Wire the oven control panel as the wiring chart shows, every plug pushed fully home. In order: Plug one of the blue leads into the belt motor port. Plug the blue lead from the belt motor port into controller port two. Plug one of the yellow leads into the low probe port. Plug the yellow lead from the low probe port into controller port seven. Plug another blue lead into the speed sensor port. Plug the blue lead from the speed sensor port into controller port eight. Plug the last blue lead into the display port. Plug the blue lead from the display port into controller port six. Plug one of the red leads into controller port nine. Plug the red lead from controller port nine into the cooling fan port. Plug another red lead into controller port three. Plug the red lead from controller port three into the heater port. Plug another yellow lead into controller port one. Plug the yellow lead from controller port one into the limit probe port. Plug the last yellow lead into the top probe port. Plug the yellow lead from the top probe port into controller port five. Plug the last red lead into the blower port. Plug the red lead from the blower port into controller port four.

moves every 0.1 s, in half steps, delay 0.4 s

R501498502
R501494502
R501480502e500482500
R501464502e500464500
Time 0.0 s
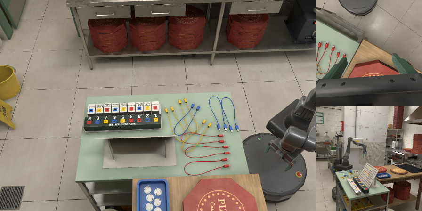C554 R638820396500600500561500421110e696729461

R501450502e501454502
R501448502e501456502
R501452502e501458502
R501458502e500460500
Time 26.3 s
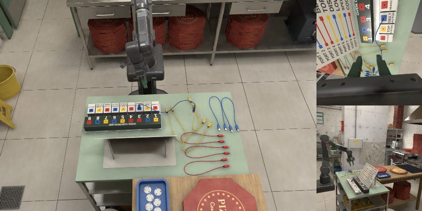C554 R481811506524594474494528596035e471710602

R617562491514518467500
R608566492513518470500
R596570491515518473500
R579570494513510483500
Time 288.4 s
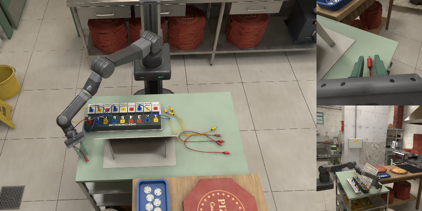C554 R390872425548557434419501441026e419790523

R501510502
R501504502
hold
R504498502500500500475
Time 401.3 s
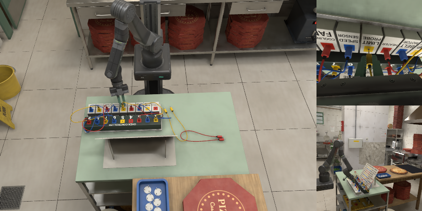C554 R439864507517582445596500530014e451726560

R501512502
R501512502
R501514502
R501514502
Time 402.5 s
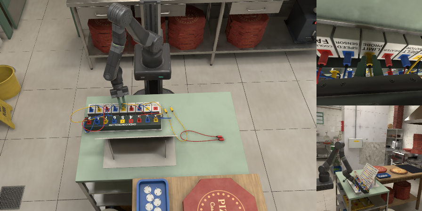C554 R439868507517581444596500530014e446729556

hold
R501500502501500502512
hold
hold
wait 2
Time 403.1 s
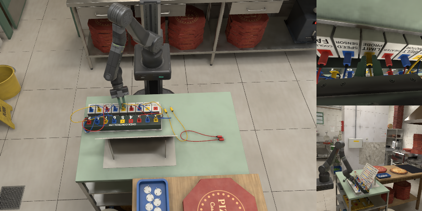C554 R439868507517582445596500530014e447729556

hold
hold
hold
R502492503
R496472514497502502500
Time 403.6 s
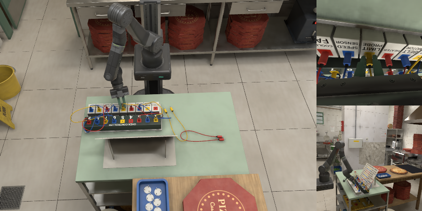C554 R439868507517582445596500530025e447729556

R492448523492506507500
R490426526489508509500
R490412524485506511500
R490396519481504515500
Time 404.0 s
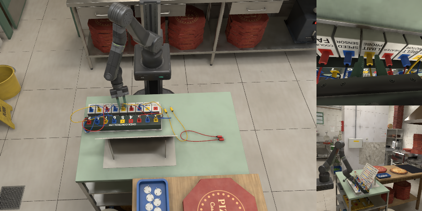C554 R439867508517582445596500530026e448729556

R492382514482500517500
R499372507490490515500
R505370502500482512500
R514370497509480511500
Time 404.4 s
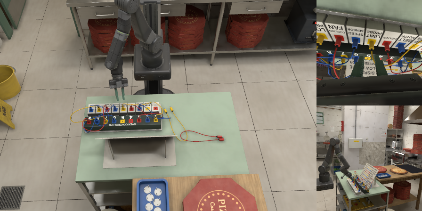C554 R436851513508577437596510525026e456719571

R527376494516482512500
R545384491523486512500
R567398488527490512500
R590418488530492513500
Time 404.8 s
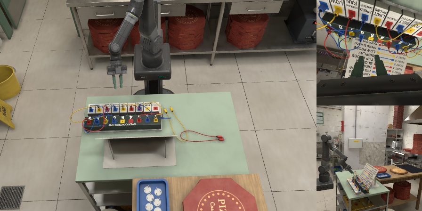C554 R437820514506576435592522534026e480710601

R609440489532492512500
R620464489534494511500
R625484489536498512500
R628502490539502512500
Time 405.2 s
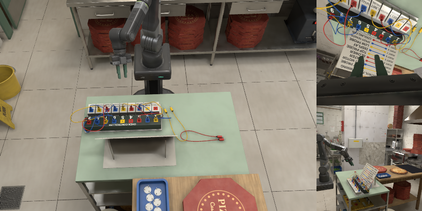C554 R448800512505586449587522545026e487710614

R629518492543506510500
R626536495545510511500
R621552498548512512500
R611568501554516513500
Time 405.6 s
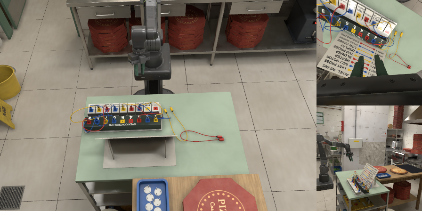C554 R473792510497596472583518552026e483711616

R598584502558518513500
R581602505560520512500
R562614508560520512500
R542622509554516513500
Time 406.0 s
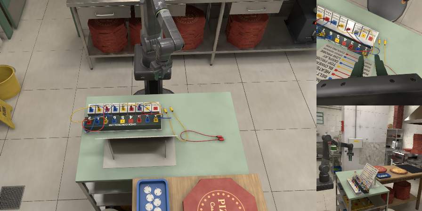C554 R499800509487599506586509550026e488711594

R526624509544508512500
R514620508534502511500
R505614509526500510500
R498604505522500511500
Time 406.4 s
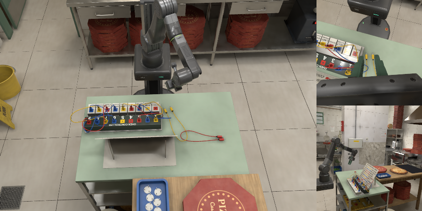C554 R516822509480585549592499539026e505721562

R496594505517500509500
R494582506513502507500
R494570506512502505500
R493560504509500504500
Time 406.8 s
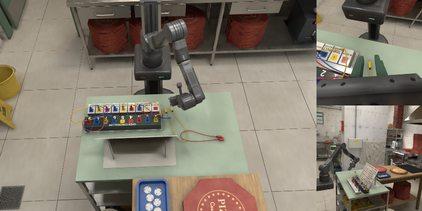C554 R519847510474569568593499536026e517740538

R495546503506500503500
R497522502
hold
R498498501
